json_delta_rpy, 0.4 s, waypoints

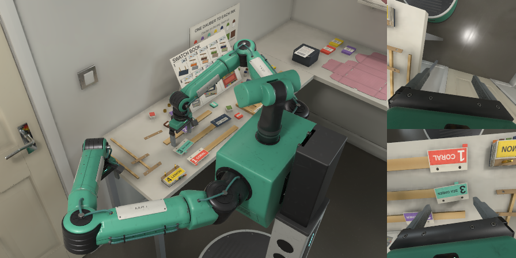R 513 -110 863, -1 0 -100, -1 100 0, 106. L 542 321 915, 0 -1 -100, -1 100 -1, 106. Base. Camera -286 839 2055, 45 -58 -68, -79 -61 0

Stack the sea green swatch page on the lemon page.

{"right": {"position": {"x": -2.5, "y": 3.9, "z": -43.2}, "rotation": {"roll": 0.0, "pitch": 0.0, "yaw": 0.2}}, "left": {"position": {"x": 0.2, "y": 0.0, "z": -0.2}}, "base": {"forward": 0.1, "left": 0.0, "turn_left": 0.0}}
